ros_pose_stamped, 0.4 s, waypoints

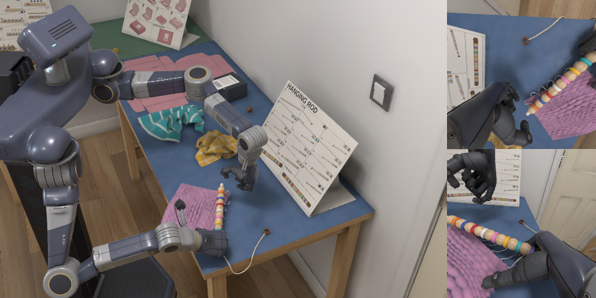R 479 -121 786, 2 50 -87, 99 12 9, 31, tips 60 -13 115, 20 33 102, 5 33 87, -10 37 59, -15 24 69. L 502 55 886, -72 26 -64, -68 -6 73, 28, tips 16 -17 106, 16 -77 108, 6 -44 74, -10 -40 66, -22 -39 60. Base. Camera 642 -1079 1953, -11 77 -63, 99 12 -2
right_pose: {position: {x: 0.4794, y: -0.1206, z: 0.7861}, orientation: {x: -0.632, y: -0.732, z: -0.200, w: 0.161}}
right_gripper: {position: 0.0308}
right_thumb: {thumb_x: 0.0598, thumb_y: -0.0130, thumb_z: 0.1152}
right_index: {index_x: 0.0195, index_y: 0.0326, index_z: 0.1021}
right_middle: {middle_x: 0.0052, middle_y: 0.0331, middle_z: 0.0870}
right_ring: {ring_x: -0.0099, ring_y: 0.0369, ring_z: 0.0592}
right_little: {little_x: -0.0148, little_y: 0.0239, little_z: 0.0689}
left_pose: {position: {x: 0.5024, y: 0.0551, z: 0.8860}, orientation: {x: 0.623, y: -0.659, z: -0.378, w: 0.188}}
left_gripper: {position: 0.0277}
left_thumb: {thumb_x: 0.0160, thumb_y: -0.0173, thumb_z: 0.1064}
left_index: {index_x: 0.0162, index_y: -0.0765, index_z: 0.1076}
left_middle: {middle_x: 0.0062, middle_y: -0.0436, middle_z: 0.0743}
left_ring: {ring_x: -0.0098, ring_y: -0.0399, ring_z: 0.0660}
left_little: {little_x: -0.0216, little_y: -0.0389, little_z: 0.0596}
base: {forward: 0.0000, left: 0.0000, turn_left: 0.000}

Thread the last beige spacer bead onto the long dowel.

right_pose: {position: {x: 0.4814, y: -0.1129, z: 0.7868}, orientation: {x: -0.637, y: -0.721, z: -0.208, w: 0.176}}
right_gripper: {position: 0.0307}
right_thumb: {thumb_x: 0.0596, thumb_y: -0.0131, thumb_z: 0.1159}
right_index: {index_x: 0.0194, index_y: 0.0320, index_z: 0.1016}
right_middle: {middle_x: 0.0052, middle_y: 0.0331, middle_z: 0.0877}
right_ring: {ring_x: -0.0108, ring_y: 0.0406, ring_z: 0.0571}
right_little: {little_x: -0.0125, little_y: 0.0242, little_z: 0.0680}
left_pose: {position: {x: 0.5123, y: 0.0458, z: 0.8797}, orientation: {x: 0.604, y: -0.694, z: -0.350, w: 0.176}}
left_gripper: {position: 0.0211}
left_thumb: {thumb_x: 0.0170, thumb_y: -0.0223, thumb_z: 0.1064}
left_index: {index_x: 0.0172, index_y: -0.0715, index_z: 0.1076}
left_middle: {middle_x: 0.0063, middle_y: -0.0432, middle_z: 0.0744}
left_little: {little_x: -0.0215, little_y: -0.0390, little_z: 0.0596}
base: {forward: 0.0002, left: 0.0001, turn_left: 0.000}
